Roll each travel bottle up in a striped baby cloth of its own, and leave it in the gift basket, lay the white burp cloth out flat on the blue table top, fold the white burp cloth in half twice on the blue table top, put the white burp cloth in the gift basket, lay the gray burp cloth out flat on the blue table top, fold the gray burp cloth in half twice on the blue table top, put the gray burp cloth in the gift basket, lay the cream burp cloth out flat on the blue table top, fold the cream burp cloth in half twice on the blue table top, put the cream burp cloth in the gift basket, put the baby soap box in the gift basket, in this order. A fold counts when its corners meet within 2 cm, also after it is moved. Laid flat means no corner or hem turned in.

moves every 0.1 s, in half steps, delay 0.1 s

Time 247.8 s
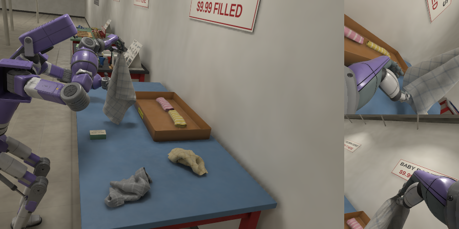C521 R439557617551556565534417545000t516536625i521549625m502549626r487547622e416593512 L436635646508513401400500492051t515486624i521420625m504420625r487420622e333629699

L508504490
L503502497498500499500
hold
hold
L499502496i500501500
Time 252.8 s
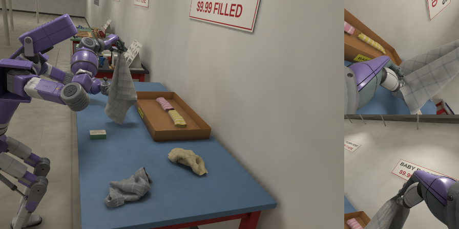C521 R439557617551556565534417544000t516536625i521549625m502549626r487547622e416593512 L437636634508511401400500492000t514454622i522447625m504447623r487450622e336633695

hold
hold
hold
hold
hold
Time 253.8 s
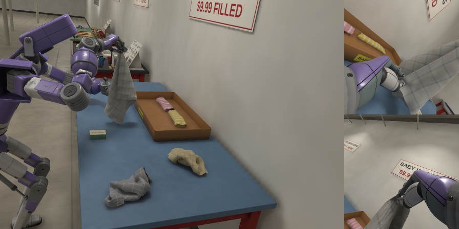C521 R439557617551556565534417544000t516536625i521549625m502549626r487547622e416593512 L437636634508511401400500492000t514454622i522447625m504447623r487450622e336633695

hold
hold
hold
hold
hold
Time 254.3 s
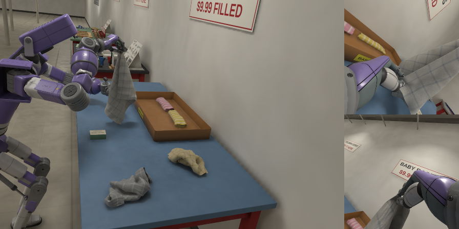C521 R439557617551556565534417544000t516536625i521549625m502549626r487547622e416593512 L437636634508511401400500492000t514454622i522447625m504447623r487450622e336633695

hold
hold
hold
hold
hold
hold
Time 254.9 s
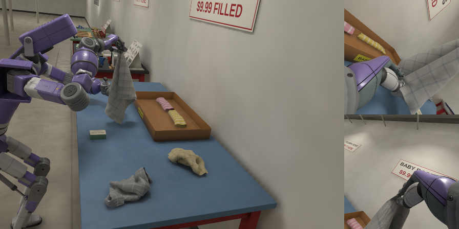C521 R439557617551556565534417544000t516536625i521549625m502549626r487547622e416593512 L437636634508511401400500492000t514454622i522447625m504447623r487450622e336633695

hold
hold
hold
hold
hold
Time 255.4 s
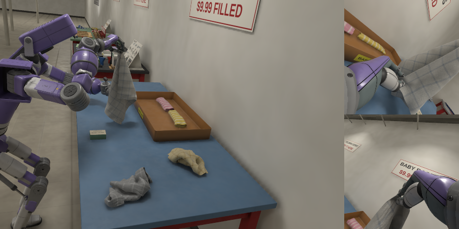C521 R439557617551556565534417544000t516536625i521549625m502549626r487547622e416593512 L437636634508511401400500492000t514454622i522447625m504447623r487450622e336633695

hold
hold
hold
hold
hold
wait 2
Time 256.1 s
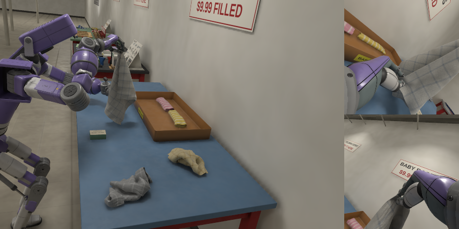C521 R439557617551556565534417544000t516536625i521549625m502549626r487547622e416593512 L437636634508511401400500492000t514454622i522447625m504447623r487450622e336633695

hold
hold
hold
hold
hold
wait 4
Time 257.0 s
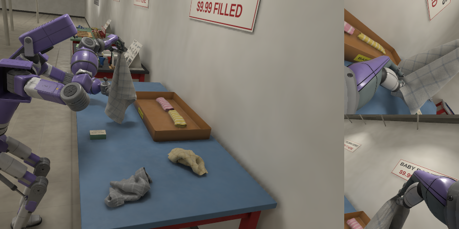C521 R439557617551556565534417544000t516536625i521549625m502549626r487547622e416593512 L437636634508511401400500492000t514454622i522447625m504447623r487450622e336633695

hold
hold
hold
hold
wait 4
R501500498 L498494506502500501500
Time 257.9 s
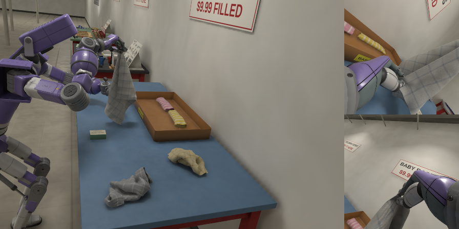C521 R439557617551556565534417544000t516536625i521549625m502549626r487547622e416593512 L437636634508511401400500492000t514454622i522447625m504447623r487450622e336633695

R501500496 L496488511506500500500
R502502494499502502500 L491480518511498500500
R501504492499504504500 L488474521515498499500
R502504488498504506500 L488466528518498498500
R503504486498504506500 L487460531522498497500
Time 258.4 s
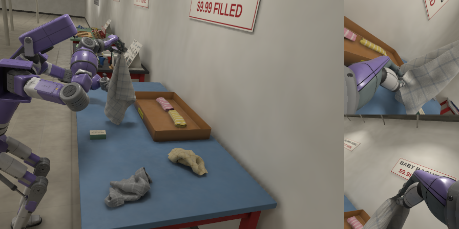C521 R440558614551558564538419544000t516536625i521549625m502549626r487547622e416593511 L434630640510523403400502491000t514453622i522446625m504447623r487450622e334625700

R505506485496506505500 L484458532522496497500
R503506486496506505500e494486487 L483456534522496497500
R503506486497504508500e494490487 L484458532522496497500
R504506484497504508500 L485456531524496498500
R504508484497504508500 L485458529523496496500
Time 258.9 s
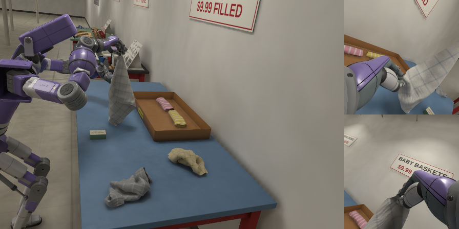C521 R441560610550563560544423545000t516536625i521549625m502549626r487547622e414591508 L430619648514542411401507488000t514453622i522446625m504447623r487450622e328611707

R501508485496506505500 L483458530523496496500
R501508485496506505500 L481458529524494494500
R501508485498504506500 L481456529525494494500t505474486
R502508484499504508500 L480458527525496494500
R500510483497504508500 L480460527524496492500
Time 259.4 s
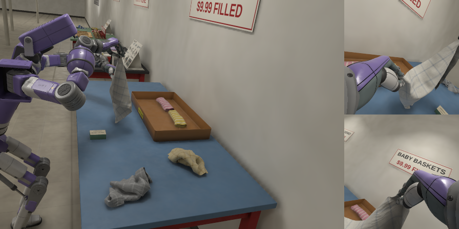C521 R441562607549567556550426544000t516536625i521549625m502549626r487547622e413591506 L426610656520558421402514485000t514453622i522446625m504447623r487450622e322602709

R500510483497502508500 L478460526524494492500
R500510483497502508500 L477458523524494492500m500507497
R500512483497504508500 L477458522524494492500
R499512485497504508500 L481460518524492492500
R499512485497504508500 L482460515524492492500
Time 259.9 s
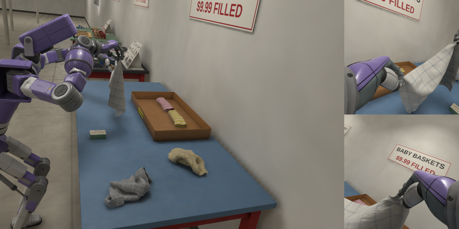C521 R441565602546571554556430545000t516536625i521549625m502549626r487547622e411591503 L421600662530572438405525484000t514453622i522446625m503447623r487450622e315596710

R499512485497504508500 L483460513524490494500
R500510487497504508500 L484460509524490494500
R500512487497506508500 L485458505524490494500
R501512485497506508500 L488458504524488494500
R500512487497506508500 L489460502522488493500e500478500
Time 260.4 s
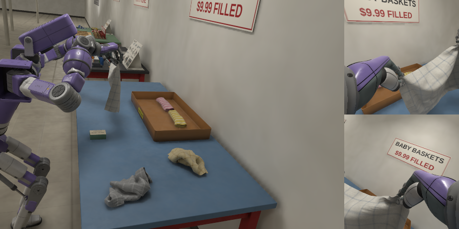C521 R441569598543576550563436543000t515536625i521549625m502549626r487547622e410591501 L417588666541582460409536481000t514452622i522446626m503447623r487450622e313591710

R500514487498506510500 L487460500522488491500
R500514489498508510500 L487462500524488494500
R500514489497508509500 L490464498523488496500
R502512490497508509500 L492462499522488493500
R501512492497506508500 L492466497520488492500
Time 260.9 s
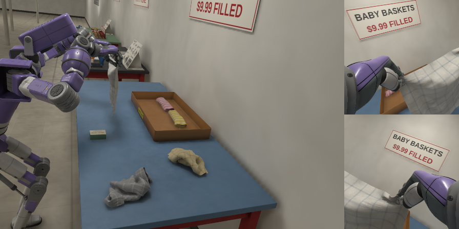C521 R441572595539580546571442540000t515536625i521549625m502549626r487547622e409590500 L414579666549585480413545479000t514452622i522445626m503447623r487450622e316586710

R500510494498506506500 L492470497517490495500
R500510494498504506500 L495478496512492496500
R499506496499504504500 L496484499510494497500
hold
R500500500 L500498500
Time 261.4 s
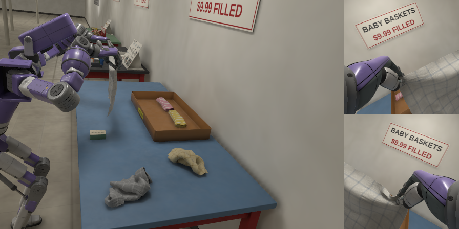C521 R440574594538582543575445538000t515536625i521549625m502549626r487547622e409590500 L413574666553585492416550479000t514452622i522445626m503447623r487450622e319584709

hold
hold
hold
hold
L500500500500498500500
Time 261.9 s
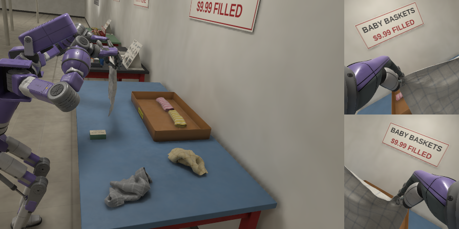C521 R441574594538582543574445538000t515536625i521549625m502549626r487547622e409590500 L413574666552585492416550479000t514452622i522445626m503447623r487450622e319583709

hold
L500500500500500500500
hold
hold
hold
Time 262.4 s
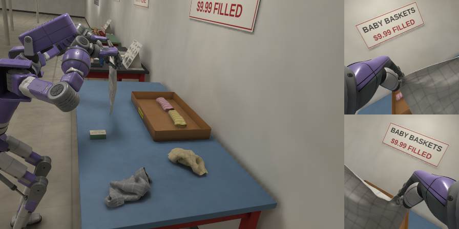C521 R441574594538582543574445538000t515536625i521549625m502549626r487547622e409590500 L413574666553585492416550478000t514452622i522445626m503447623r487450622e319583709

hold
hold
hold
hold
B493505500
B481512501
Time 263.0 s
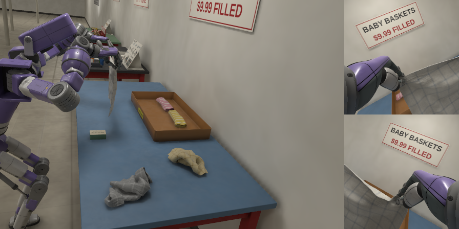C521 R440574594538582543575445538000t515536625i521549625m502549626r487547622e409590500 L413574666552585492416550478000t514452622i522445626m503447623r487450622e318583710

R493498502 B468520502
B461524502
B464523501
B474516501
L507502498 B489507501
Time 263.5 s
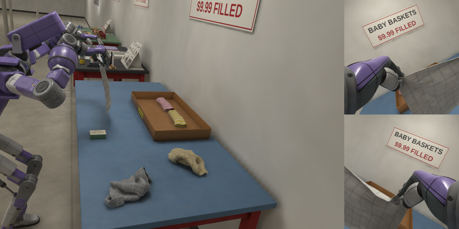C521 R419573599538582543574445539000t515536625i521549625m502549626r487547622e390590505 L391573672553584492417550478000t514452622i522445626m503447623r487450622e298583714

hold
hold
hold
hold
hold
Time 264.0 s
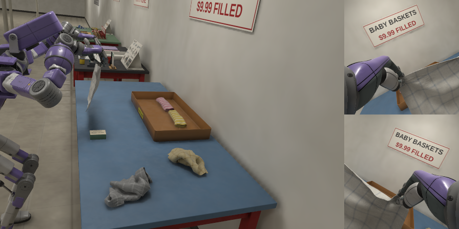C521 R420574599538582543574445539000t515536625i521549625m502549626r487547622e389590505 L392574671553585492416550478000t514452622i522445626m503447623r487450622e298583714

hold
hold
R494500498499500504500 L496500499499500502500
R491500497495500507500 L491500497498502506500
R486502493495498509500 L485502494498502510500
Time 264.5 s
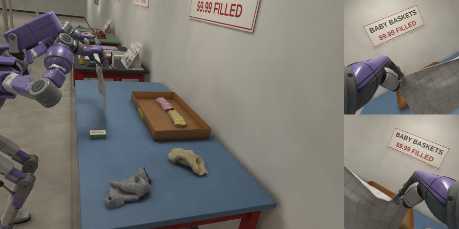C521 R419574599536583542575448539000t515536625i521549625m502549626r487547622e389589505 L391574671551585492415549478000t514452622i522445626m503447623r487450622e297583714

R482504491493498512500 L481504493497502514500
R476506489492498516500 L476506489496504516500
R473506488489498519500 L472508490496504518500
R471510485488496521500 L472512490497504520500
R471514485488496521500 L472514490497504520500
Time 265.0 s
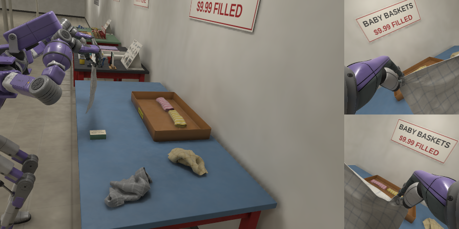C521 R412576595522591536581463545000t515536625i521549625m502549626r487547622e389586506 L384576668538592488409535479000t514452622i522445626m503447623r487450622e297582714

R471518485489498519500 L473518488495504519500
R471522487489498519500 L472522490495504519500
R475528487489498519500 L474528490497504520500
R477532487489498519500 L476534491498504518500
R483538489492498516500 L482540491496504516500
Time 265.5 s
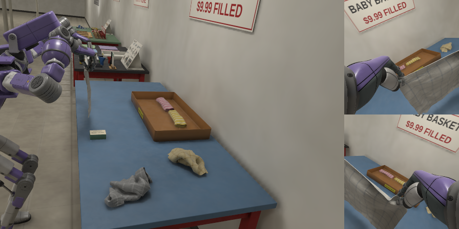C521 R405582592507596528585480549000t515536625i521549625m502549626r487547622e389586505 L377582666522596483404519482000t514452622i522445626m503447623r487450622e297582714

R488540491494500511500 L487542495498502512500i497521490
R492544493495500507500 L492544497499500508500
R495546496 L494544498499500504500
R497546497499500504500 L496546499499500504500
R501544498e486512480 L497544501
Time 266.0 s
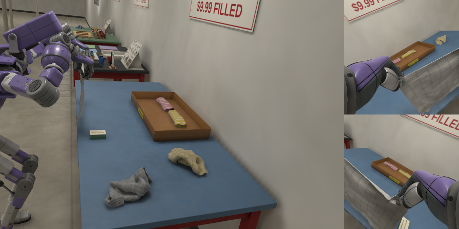C521 R402595590499597524586489550000t516536625i521549625m502549626r487547622e387591502 L374595664514597481402511482000t514452622i522445626m503447624r487450622e293586715

R506544500e488514485 L506544502
R512542502499500497500 L513542505503498499500e489506500
R521538506500502496500 L523538508503498497500e497506501
R528532510500504496500 L527530512504498495500
R534530512498502493500 L531530514504498495500
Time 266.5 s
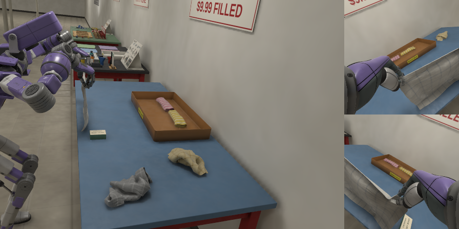C521 R405604591500597523586488549000t515536625i521549625m502549626r487547622e386595500 L377604665515597483402512482000t514452622i522445626m503447624r487450622e292588715

R534528512498502493500 L533528514506496496500
R534526512498502493500 L536526513
R534526512500504494500 L534526512503496497500
R536528513500504496500 L533528514504496495500
R534528512500502496500 L533528514506498496500
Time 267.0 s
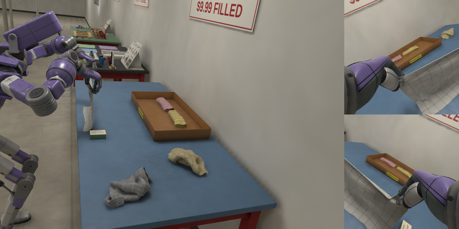C521 R414612594506597522587484547000t515536625i521549625m502549626r487547622e387599502 L386612669519597487403516479000t514452622i522445626m503447623r487450622e296591715

R532530512498502495500 L531530514505498498500
R533530510 L532530512
R532532512500504496500 L532532512503496499500
R532532512500504496500 L531532514505496498500
R530530511498502495500 L531530514
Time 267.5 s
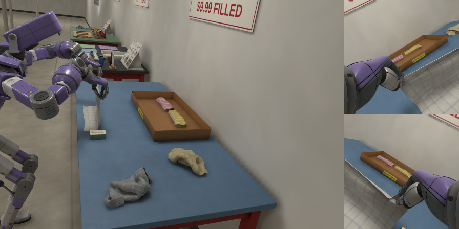C521 R423620598510597521587481545000t515536625i521549625m502549626r487547622e389604505 L396621673521597491404519478000t514452622i522445626m503447623r487450622e301595714

R531532509497502497500 L530530511503496497500
R533530510499504497500 L530530511
R533530510499504497500e505506510 L532530512503496499500
R532532512499504497500e505508510 L533532514504496500500
R532530512499502497500 L531530514
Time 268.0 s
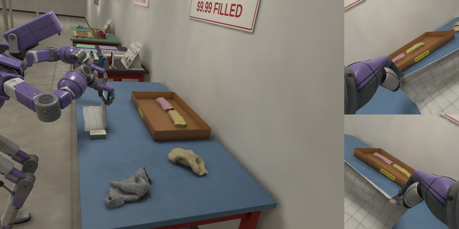C521 R431628600513597519588480544000t515536625i521549625m502549626r487547622e390607508 L403628675522597493405520476000t514452622i522445626m503447623r487450622e306598713

R532532512499502497500 L531532514
R533530510499504497500 L531530514502496501500
R533532510 L532532512e522510493
R533530510499504502500 L532530512500496500500e522506493
R534530512497504501500 L531530514500496500500
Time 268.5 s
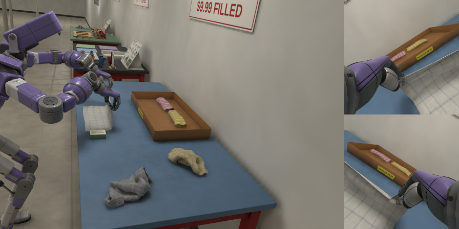C521 R439636603514597518588480542000t515536625i521549625m502549626r487547622e391611513 L411636678522597495406520474000t514452622i522445626m503447623r487450622e312601711

R534532512497504501500 L533530514501496503500
R532532512497502501500 L531532514
R533532510497504503500 L531530514500496504500
R532530512495504502500 L531530514502496505500
R534528511495504502500 L533530514502496505500
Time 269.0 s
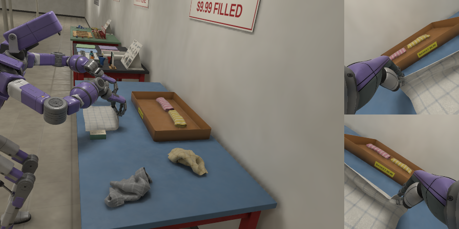C521 R447645607512598515590483539000t515536625i521549625m502549626r487547622e394614520 L419645681519598496406517471000t514452622i522445626m503447623r487450622e319605708

R534528511497504503500 L534530512502496505500
R534530512497504503500 L534530512500496504500
R534528511495504502500 L533528514500496504500
R536528511494504504500 L533528514500496506500
R536526511496504505500 L533528514500496506500
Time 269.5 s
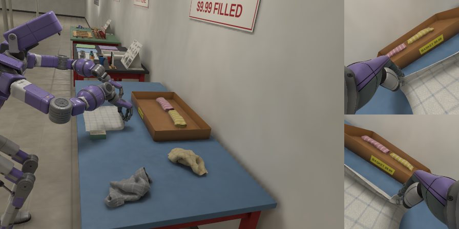C521 R456653610509599511592487537000t516536625i521549625m502549626r487547622e396616529 L428653685515599497406513469000t514452622i522445626m503447623r487450622e328607704

R536526513495504507500e510496538 L535526515499496508500e537500475
R534522511495504507500e510492538 L534524512499496508500e537498475
R531516509496502505500 L528518510500496506500
R523512506499502504500 L520514510500498504500
R516508504499502502500 L514508507501498503500
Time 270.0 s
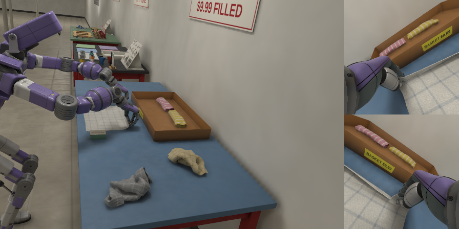C521 R464659613504600507593494536000t516536625i521549625m502549626r487547622e397616538 L436659687508600497406506466000t514452622i522445626m503447623r487450622e336608698

R510504502499502502500 L509504505
hold
L499498502500500500500
hold
hold
hold
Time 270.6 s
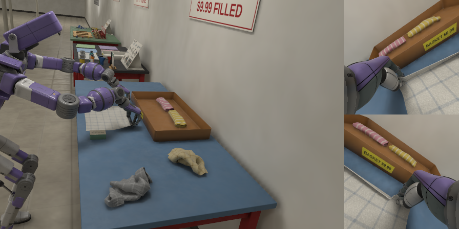C521 R465660614503600507594495535000t516536625i522549625m502549626r487547622e398616539 L437660688507600497406505465000t514452622i522445626m503447623r487450622e337608697

hold
R500502500499500504500 L503504499499500504500
R502504501498500506500 L503506497498500506500i497521490
R503506503498500506500t503530487i498484492m503493495r500502500 L505508498497500508500t504483491i498516493m501504498r500498500
R500504504498500506500t501516495i499495497m502498497r500505500 L504506500498500506500t502499499i498506497m501500500r500495500
R501502503t500500499i500510501m501508499r500508500 L504504500499500504500t501514503i498495500m500493502r500492500
R504500501t500496500i501511500m501511500r500511500 Lt501516503i498494500m500492502r500491500
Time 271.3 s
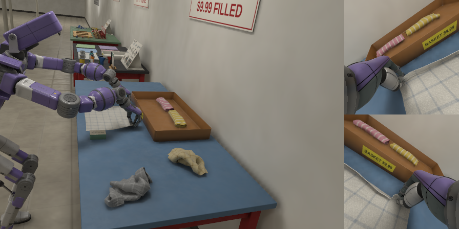C521 R465661614498600505594500535000t516537624i521552626m503552625r487551622e398615542 L438662688502600495406500465000t514453622i523445625m504446624r487447622e340608694

Rt499494500i500510499m502510500 Lt501516503i498494500m500493502r500493500
Ri500505499m501505500r500506500 Lt500506501i499497500m500497500
Rt500499500i500501500m500501500 Lt500501500i500499500m500500499
Rt500499500m499500500r500503500 L502500501i501499500m500499500r500498500
R506500500 L507500505m500499500
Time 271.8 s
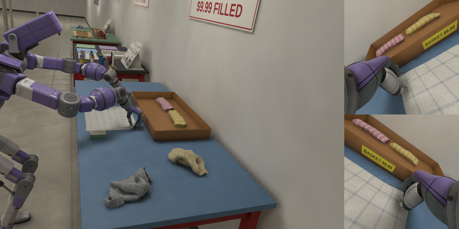C521 R466661614498600505594500535015t515532624i521562625m504562625r487561622e398615543 L438662688502600495406500465015t515468625i521439625m504439625r487439622e340608694

R515500501r500501500 L512500509r500499500
R525500501 L518500515
R529498498 L518498520
R519488494 L511488517
R507478494i500501500 L502478511t500501500
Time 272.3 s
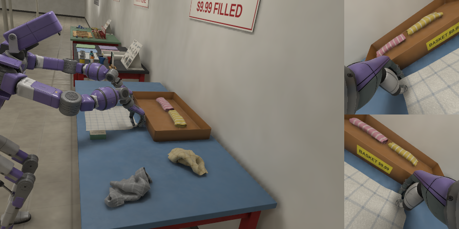C521 R471661614498600505594500535015t515532624i521562625m504561625r487563622e398614546 L442661691501600495406500465015t515468624i521438625m504438625r487437622e343608692

R503470492m500501500 L497470508
R502468494t500499500i500501500m500502500r500501500 L496468505i500499500m500498500r500499500
R502468494 L497468503t500501500m500499500
R500468494t500498500i500502500m500502500r500502500 L494468504t500502500i500498500m500498500r500498500
R496470492 L492472504
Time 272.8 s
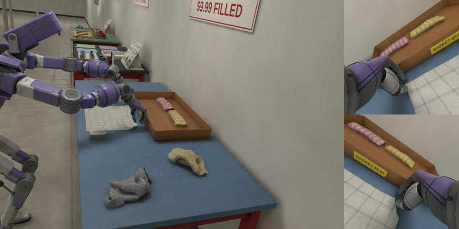C521 R471653612498600505594500535017t515531624i521563625m504563625r487564622e399611545 L441654693502600495406500465018t515469624i521437625m504437625r487436622e342604693

R495472490499498502500t500498500i500502500m500502500r500502500 L490470505498502499500t500502500i500498500m500498500r500498500
R492472486501496503500t500498500 L486472503497504501500e486482514
R490474488503496503500t500498500i500502500m500502500r500502500 L484474503497504501500t500502500i500498500m500498500r500498500
R488474485503496503500 L480474501497504501500
R486476486501496503500t500498500i500502500m500502500r500502500 L481476499496504500500t500502500i500498500m500498500r500498500
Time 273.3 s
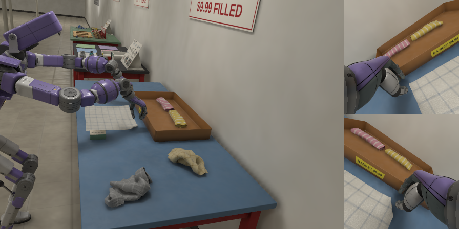C521 R469645609496600506593501537023t515528624i521566625m504566625r487567622e399608540 L437645693501600493405499468024t515472624i521434625m504434625r487433622e339601697

R485478484501494503500e502486477 L478478501496506500500m500499500
R484480486502494505500t500498500i500502500r500502500 L477480500495506502500t500502500m500499500r500498500
R485480484502494505500r500501500 L475480499497506503500i500499500m500499500
R482482485502494505500t500498500m500502500r500501500 L475482499495506502500t500502500i500498500m500498500
R481482482503494503500 L475482499496506500500r500499500
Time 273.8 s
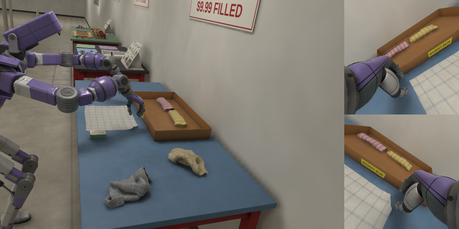C521 R465640605493599508591503542028t515526624i521568625m504568625r487569622e399606534 L431640693500599489404497473028t515475624i521432625m504432625r487431622e334599701

R480484484503494503500i500501500r500501500 L474484497496506500500r500499500
R482486485502494505500 L475486497495506502500
R485490488502494505500t500499500r500501500 L479490499495506502500t500501500m500499500r500499500
R489492490 L485492499
R492494493501498503500 L490496498497502501500
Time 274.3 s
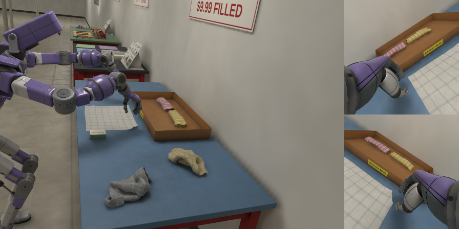C521 R460637602489599509588505547030t514524624i521569625m504569625r487570622e398606528 L426637692498599486403495478030t515476624i521431625m504430625r487430622e329599704

L494498500
R498500499500498500500
R500500500
hold
hold
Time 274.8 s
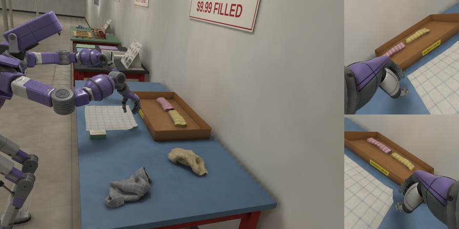C521 R460636601489599510588505548030t514524624i521569625m504569625r487570622e398606528 L425636692498599485403495478031t515476624i521431625m504430625r487430622e328599704

hold
R499500502500506500500
R498502506498510499500i500501500m500501500r500501500
R494502511497516497500
R493504514497520497500t501499500
R492506516497526497500
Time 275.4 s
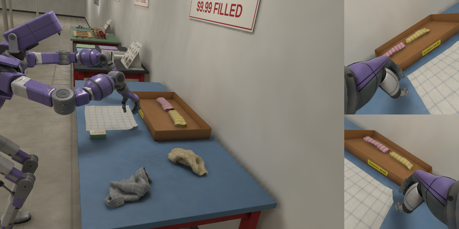C521 R459636602491599509592505540031t514524624i521570625m503570625r487571622e398606529 L425636692498599485403495478031t515476624i521431625m504430625r487430622e328599704

R493510519495530496500t500499500i500501500m501501500
R492514521495530496500
R490518520495530496500t500499500m500501500r500501500
R490524520495530496500e504502529
R490526520495530496500t500499500i500501500m500501500r500501500
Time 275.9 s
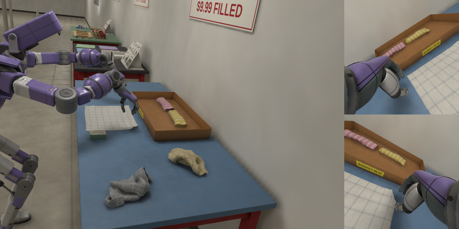C521 R457641608497600507599502511034t515523624i521571625m504571625r487572622e399607535 L425636692498599485403495478031t515476624i521431625m504430625r487430622e328598704

R491530518495532496500
R491536518496532499500t500498500m500501500r500501500
R493540519496532499500
R493542519496532499500i500501500m500501500
R491546518498530499500
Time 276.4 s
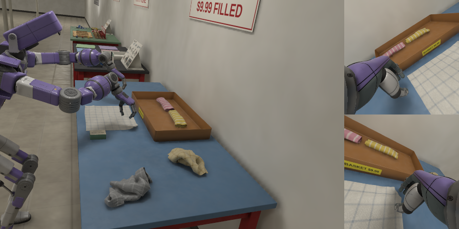C521 R455650612500600504598500482037t515521624i521572625m504573625r487573622e399611546 L425636692498599485403495478031t515476624i521431625m504430625r487430622e328598704

R491548518498530499500
R493548512500524500500
R497540509500516500500
R498532506500512500500
R498522506500508500500
